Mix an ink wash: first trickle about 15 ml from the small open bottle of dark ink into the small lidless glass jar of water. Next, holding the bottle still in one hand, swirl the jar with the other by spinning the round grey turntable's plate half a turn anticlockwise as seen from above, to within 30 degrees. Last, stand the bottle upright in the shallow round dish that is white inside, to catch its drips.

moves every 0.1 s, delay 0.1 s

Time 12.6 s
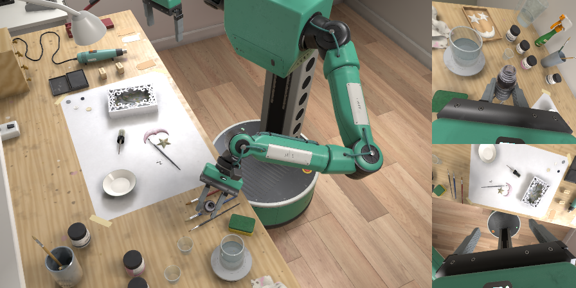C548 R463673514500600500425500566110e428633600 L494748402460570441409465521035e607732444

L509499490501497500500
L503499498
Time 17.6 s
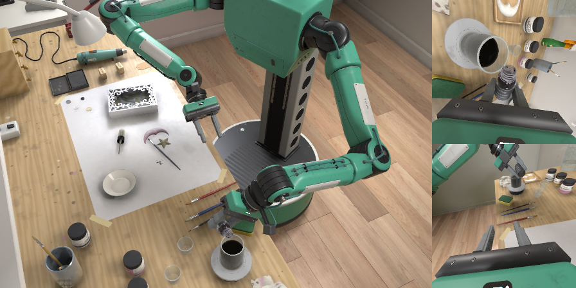C548 R497744473535547419408500460044e411699579 L499746394437576483425435487035e612734445

L499504503484500491500
L498505504485500491500
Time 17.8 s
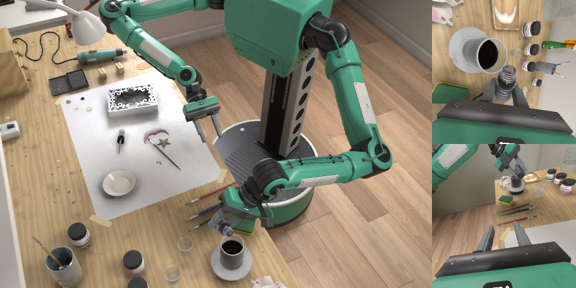C548 R497744473535547419408500460044e411699579 L500747394442577474421439494035e612733445

L497505505485500491500
L497505506485500491500
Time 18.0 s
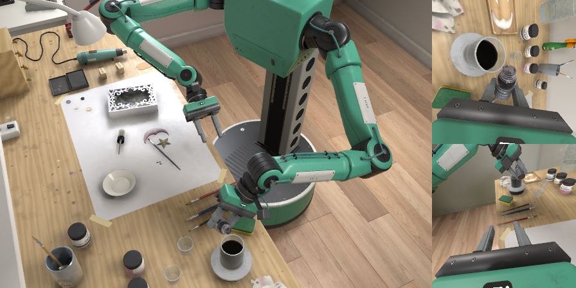C548 R497744473535547419408500460044e411699579 L499749395447578466417444501035e612733445

L498502507484500491500
L498497507484500490500
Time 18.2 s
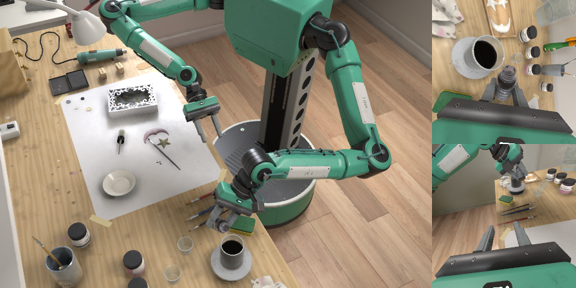C548 R497744473535547419408500460044e411699579 L498750396453576455413451508035e611733445

L497493507484500490500
L497492507486500491500
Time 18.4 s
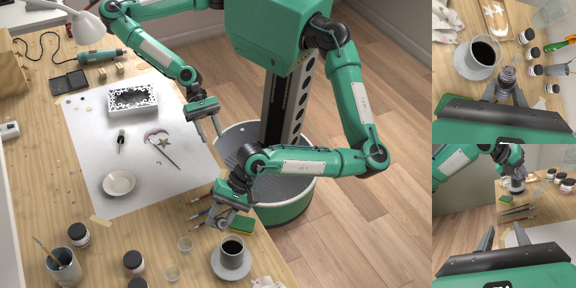C548 R497744473535547419408500460044e411699579 L498749397458574448410457512035e609732444

L499495506491500495500
L500497503
